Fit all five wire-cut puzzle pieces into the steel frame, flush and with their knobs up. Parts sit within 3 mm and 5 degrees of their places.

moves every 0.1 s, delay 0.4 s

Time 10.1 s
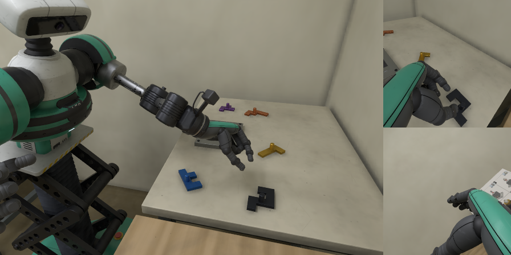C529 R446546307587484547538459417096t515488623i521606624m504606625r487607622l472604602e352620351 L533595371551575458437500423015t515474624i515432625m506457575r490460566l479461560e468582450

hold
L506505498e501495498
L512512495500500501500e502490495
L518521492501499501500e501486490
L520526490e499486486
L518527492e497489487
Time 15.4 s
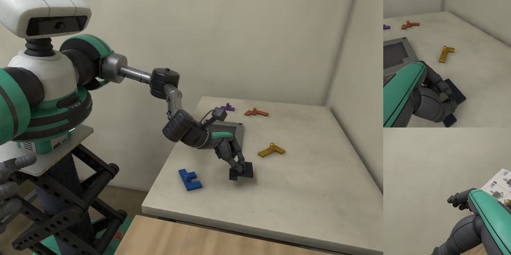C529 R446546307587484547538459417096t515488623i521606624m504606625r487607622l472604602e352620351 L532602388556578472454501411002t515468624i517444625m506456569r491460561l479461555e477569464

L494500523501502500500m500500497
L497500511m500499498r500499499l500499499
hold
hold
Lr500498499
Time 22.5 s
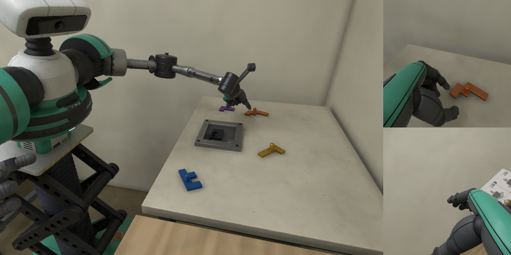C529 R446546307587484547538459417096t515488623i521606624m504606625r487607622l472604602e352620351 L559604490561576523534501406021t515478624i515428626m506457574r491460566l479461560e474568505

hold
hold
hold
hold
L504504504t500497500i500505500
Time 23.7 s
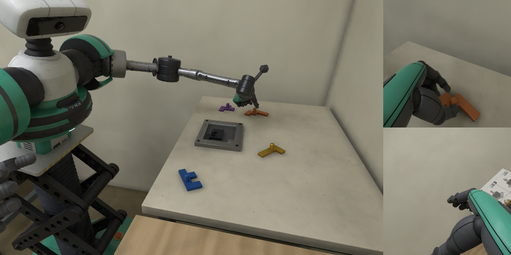C529 R446546307587484547538459417096t515488623i521606624m504606625r487607622l472604602e352620351 L567609498558575531546501411012t515473624i515435626m506457574r491460566l479461560e476569497

Lt500499500i500504499
Lt500494498i501509497m500500499r500500499l500500499
L500500500t501488496i502514495m500500497r500500497l500500497
Lt501484494i503517493
L500499500m500500497r500500497l501500497
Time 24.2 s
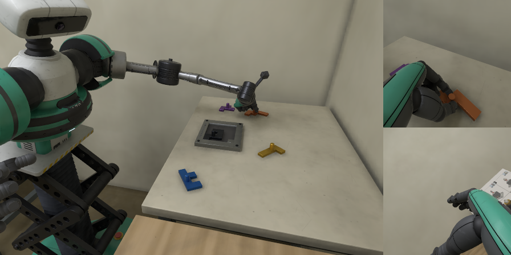C529 R446545307587484547538459417096t515488623i521606624m504606625r487607622l472604602e352620351 L568613499558575531546501411004t515469625i516443627m506457574r491460566l479461560e476571496

L500497500t502484495i503518493m500500497r499500497
L500490500m500500497l501499498
L499481500500501500500t502483495m500500497r500500497l500500498
L498469498500503500500
L496463496500506500500m500500497r500499497l500500498e497484517
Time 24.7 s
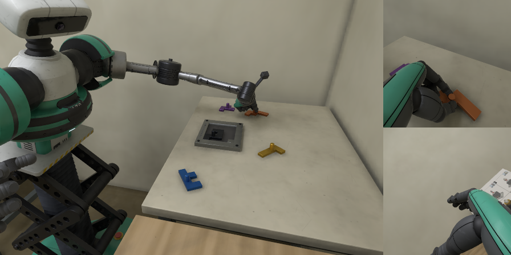C529 R446546307587484547538459417096t515488623i521606624m504606625r487607622l472604602e352620351 L569613499558575531546501411002t515468624i516445626m507457571r491460562l479461556e476571496

L493470492500512500500
L490484490500517500500i503517493m500500497l500499498
L489496488500519500500t502484495r500499498
L489498488500520499500
L489499487500520499500m500499498r500499499l500499499
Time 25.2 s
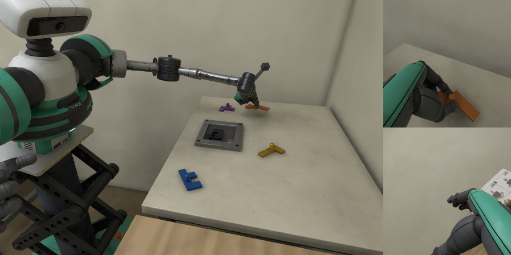C529 R446545307587484547538459417096t515488623i521606624m504606625r487607622l472604602e352620351 L568601498560575527540501408002t515468624i516445626m507457566r490459558l479460553e475565503

L489499488499520500500
L490499487499520500500
L490498488500521500500e483494525
L490499488500521499500
L490498488499520499500
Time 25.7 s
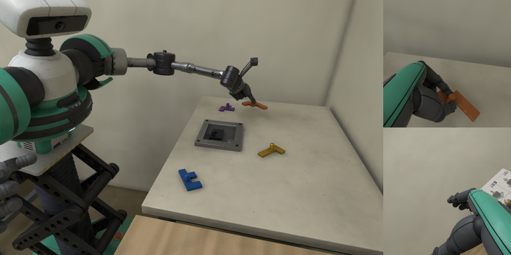C529 R446546307587484547538459417096t515488623i521606624m504606625r487607622l472604602e352620351 L563599491566575506508501400003t515468624i516445626m507456563r490458556l478459551e467566518

L490498487499520500500
L490498487500520500500
L490499488500521500500r499499500
L490499488499521499500
L491498488499520499500
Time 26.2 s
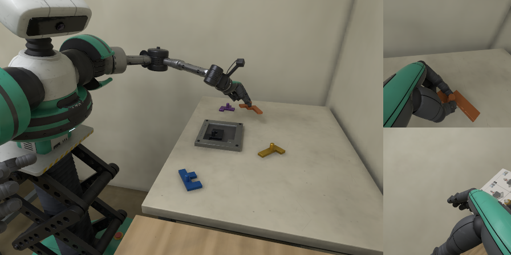C529 R446546307587484547538459417096t515488623i521606624m504606625r487607622l472604602e352620351 L558599484564574482473500404003t515468624i516445626m507455563r490458556l478458551e459564529

L491498488499520500500
L491498488499520500500
L491499487499521500500
L491499487499521499500
L492498487499520499500
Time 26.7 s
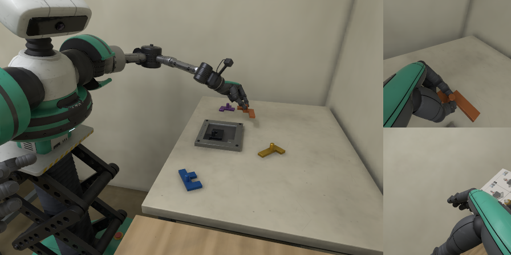C529 R446545308587484547538459417096t515488623i521606624m504606625r487607622l472604602e352620351 L553599476555574461441500419003t515468624i516445626m507455563r490457556l478458551e451563536

L491498487500520500500
L492498487500520500500
L492498487499521500500
L492499487499521500500
L492499487499520500500t503483495
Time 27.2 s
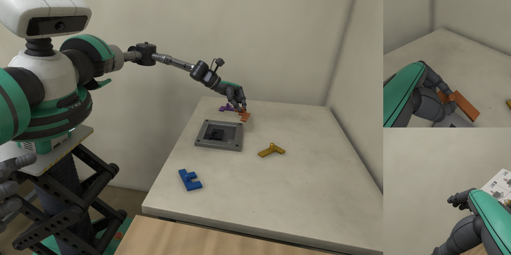C529 R446546307587484547538459417096t515488623i521606624m504606625r487607622l472604602e352620351 L548599469538573443417500444003t515468624i516445626m507455563r490457556l478458551e446561540

L492499486499520500500
L492498486499520500500e505497497
L492498485499521499500
L492497486499521499500
L492499486500521500500
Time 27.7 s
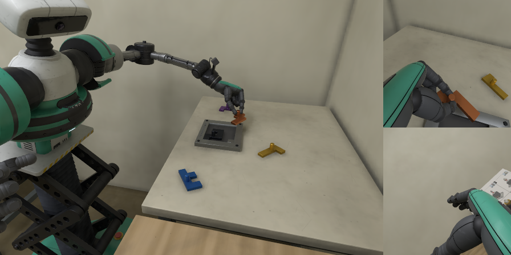C529 R446546307587484547538459417096t515488623i521606624m504606625r487607622l472604602e352620351 L544599462516573434403499477003t515468624i516445626m507455563r490457556l478458551e445561541

L492499485500520500500
L492498484499520500500
L491499485499521500500
L492498485499521500500
L492499485500521500500
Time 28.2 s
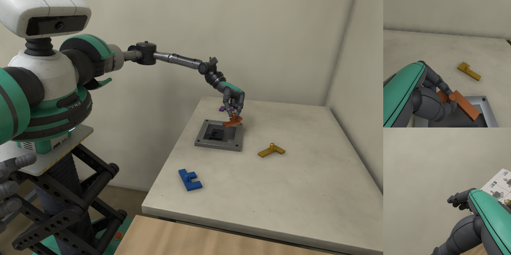C529 R446546307587484547538459417096t515488623i521606624m504606625r487607622l472604602e352620351 L539599455491573432401500512003t515468624i516445626m507455563r490457556l478458551e449562538

L492499485500520500500
L492500486500518500500
L493501488499516500500
L495504491499512500500
L497506495500507501500e507501492
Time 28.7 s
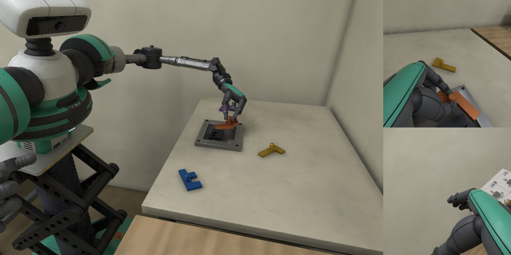C529 R446546307587484547538459417096t515488623i521606624m504606625r487607622l472604602e352620351 L534599447468572439411500546003t515468624i516445626m507455563r490457556l478458551e456566531

L499504498500503501500
L500501499500501500500
hold
hold
hold
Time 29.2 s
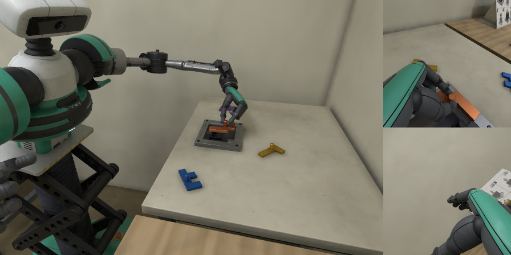C529 R446546307587484547538459417096t515488623i521606624m504606625r487607622l472604602e352620351 L531601443455571446423499563003t515468624i516445626m507455563r490457556l478458551e461567526

Lt503483495i503516494l501501502
hold
hold
Lt503484495l501501501
Li502517493
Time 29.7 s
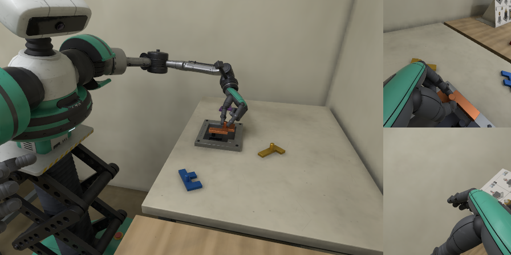C529 R446546307587484547538459417096t515488623i521606624m504606625r487607622l472604602e352620351 L531601443455571446423500564003t515468624i516445626m507455563r490457556l478458551e461568526

Ll501501501
hold
hold
hold
L500503501499501498500
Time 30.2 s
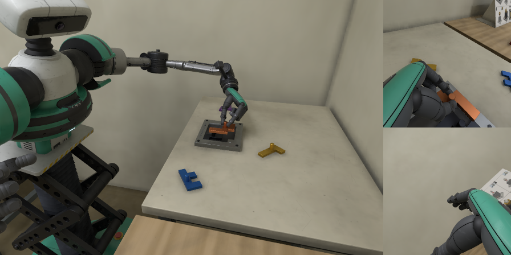C529 R446546307587484547538459417096t515488623i521606624m504606625r487607622l472604602e352620351 L531601443455571446423500564003t516467624i516444626m507455563r490457557l479460553e461567526

L501507501497502497500
L501514501497502497500
L501517501
L500516500
L500511500
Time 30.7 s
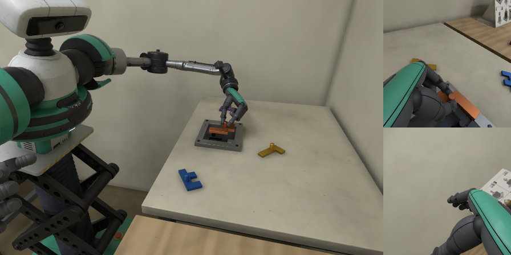C529 R446546307587484547538459417096t515488623i521606624m504606625r487607622l472604602e352620351 L531602443456572446424501564003t516467624i516444626m507455563r490457557l479461553e461568526

L500506500
L501502501
L500499501
L498499501
L498499500
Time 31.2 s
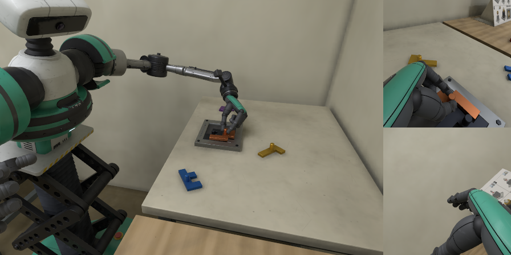C529 R446546307587484547538459417096t515488623i521606624m504606625r487607622l472604602e352620351 L532610443456571445424504565003t516467624i516444626m507455563r490457557l479461553e461572525

L498500498
L500500498
L501500499
L501500500500501500500
L500502500
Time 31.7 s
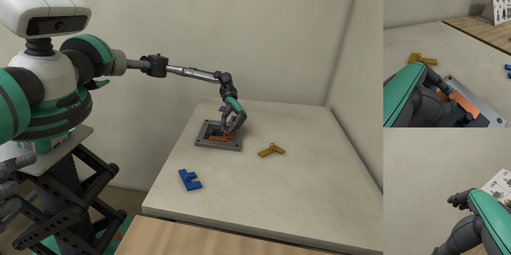C529 R446546307587484547538459417096t515488623i521606624m504606625r487607622l472604602e352620351 L531610443456571445424504565003t516467624i516444626m507455563r490457557l479461553e461572525

L500503500
L500504500
hold
hold
hold
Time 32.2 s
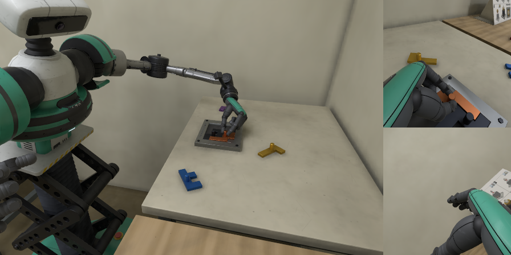C529 R446546307587484547538459417096t515488623i521606624m504606625r487607622l472604602e352620351 L532611443456571446425504566003t516467624i516444626m507455563r490457557l479461553e461572524

Lt501492498i501509497l500501501
Lt500499500i500500501l500500501
Lt500501500i500499500l500499500
L499498500t500501500i500499500l500499500
L500491501t500502500i500498499
L500482500t501502499i500496499
L494473492500495499500t501508499i499485498m500501504r500502503l501500502
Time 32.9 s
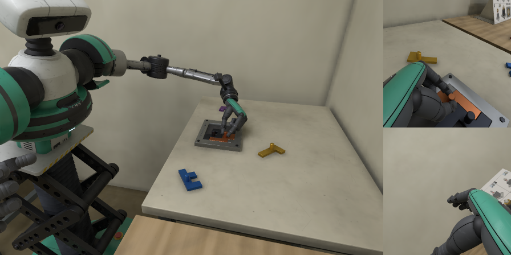C529 R446545308587484547538459417096t515488623i521606624m504606625r487607622l472604602e352620351 L532612443456571446425504566005t515469625i516443627m507455563r490457557l478461554e461573524

L485472481501490499500t500511499i498479498m500501506r500501503l500500503e489483517
L476481471502485500500t499507500i499488499m500501504r500502506l501500503
L473490465502482500500t499501500i500497500m500500506r500501505l500500503
L471497463501482501500m500500506r500501505l501500502
L471498463501482500500r500500502l501500502
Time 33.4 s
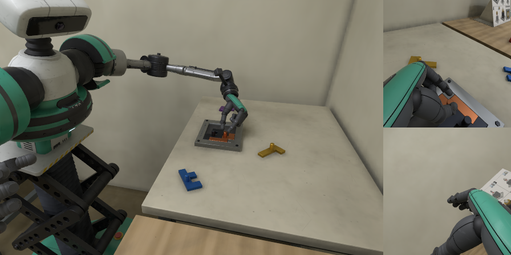C529 R446546307587484547538459417096t515488623i521606624m504606625r487607622l472604602e352620351 L530604441459572444422504563014t516475624i516435625m507456565r490458558l478460554e459569527

L471500463501482501500r500500502
L471500463501482501500
L471502462501482501500m500500501l500500501
L472504462502481500500
L472505461501481500500
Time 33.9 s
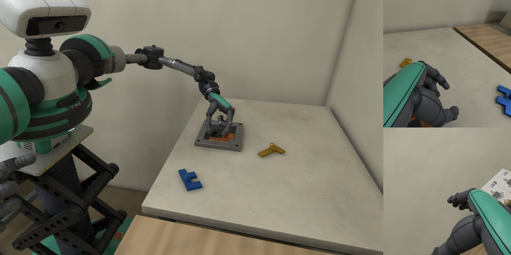C529 R446546307587484547538459417096t515488623i521606624m504606625r487607622l472604602e352620351 L517601423476574437407503538021t515478624i515428625m507457573r490460565l479460558e456563532

L473504461501480500500e527517461
L474505463501482501500e527516456
L476505467501484500500e524514453
L480505474501487500500
L486503481501490500500
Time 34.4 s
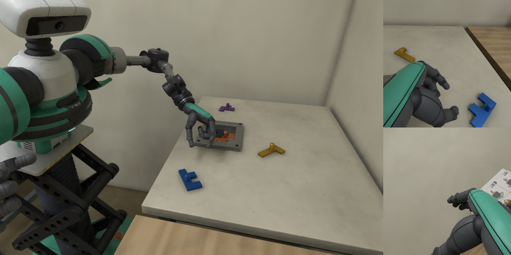C529 R446546307587484547538459417096t515488623i521606624m504606625r487607622l472604602e352620351 L503602404496575434400501508021t515478624i515428625m507457574r490460566l478461560e465569520

L493502490
L497501496
hold
L500500500500500500500
hold
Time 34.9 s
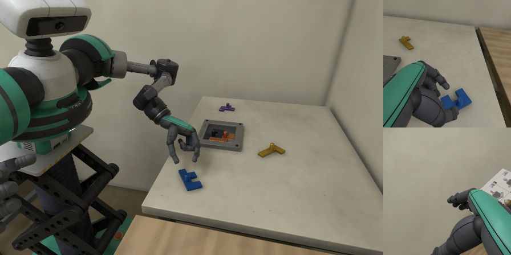C529 R446546307587484547538459417096t515488623i521606624m504606625r487607622l472604602e352620351 L494604391511576436401501485021t515478624i515428625m507457574r490460566l478461560e473574502

L501501498t500497500i500504500
L504504493t500496500
L507510490500499500500i500504500
L507516489t500497500i500504500
L504518492t500497500i500504500
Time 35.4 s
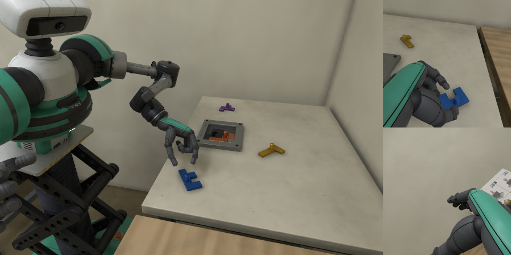C529 R446546307587484547538459417096t515488623i521606624m504606625r487607622l472604602e352620351 L494605390511576436401500484020t515478624i515429625m507457574r490460566l478461560e473574502

L502515495i500504500
L501510498t500497500i500505500
L500505499t500497500i500505500
Lt500497500i501505500
Lt500497500i501505500
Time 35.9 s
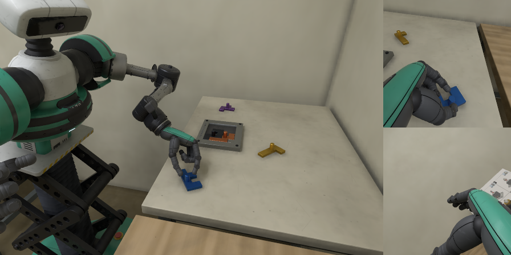C529 R446546307587484547538459417096t515488623i521606624m504606625r487607622l472604602e352620351 L496612386511576436401500483012t515473624i515435625m507457574r490460566l478461560e474578497

Lt500497500i501505500
Lt500497500i500505500
Lt500499500i500502499
Lt500494498i501507497m500500499r500500499l501500499
Lt501487496i502513495m500500497r500500497l501500497
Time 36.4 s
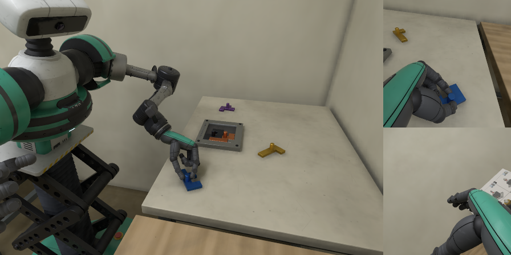C529 R446546307587484547538459417096t515488623i521606624m504606625r487607622l472604602e352620351 L496613386511576436401500483005t515469624i516442626m507457574r490460566l478461560e473579497

L500498500t501485495i502515494e501495500
L500494500m500500497r500500497l501500497
L500487500t502485495m500500497r500500497
L501480503500501500500m500500497l500500498
L503469509500502500500m500500497r500500497l500500498
L506466520501505500500
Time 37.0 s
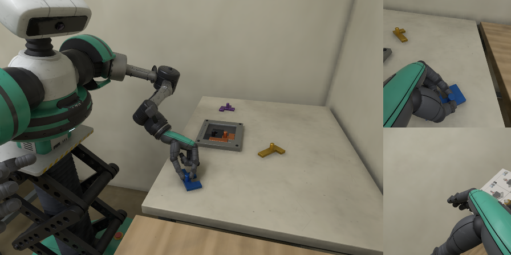C529 R446545307587484547538459417096t515488623i521606624m504606625r487607622l472604602e352620351 L496613386511576436401500483002t515467624i516444625m507457572r490460563l479460557e474577497

L511475537501509500500m500500497r500499497l500499498e487479545
L515488551501512500500e475480561
L518496558501513500500m500500497r500499498l500499498e466481564
L518498558502513500500
L518499557502513501500
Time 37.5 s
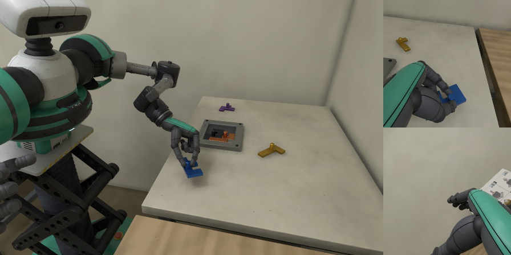C529 R446546307587484547538459417096t515488623i521606624m504606625r487607622l472604602e352620351 L498601391508576436401501488002t515467624i516444625m507456567r490460559l479460554e472571507

L517499557501514501500m500499498r500499499l500499499
L517499558501514500500
L518499558501513499500
L518499557502513499500r499498499
L517499555502513500500
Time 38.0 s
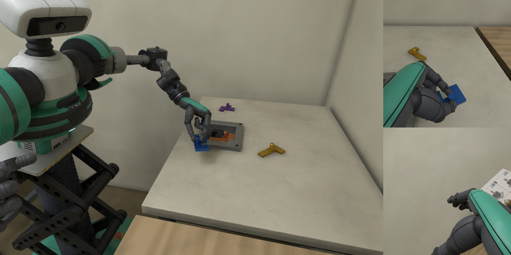C529 R446546307587484547538459417096t515488623i521606624m504606625r487607622l472604602e352620351 L506599419494578438400500510002t515467624i516444625m507456564r490459557l478459551e454562534

L515500550501513500500
L512503541501511500500
L508506528500507499500
L504506515500504499500
L501504506500502500500
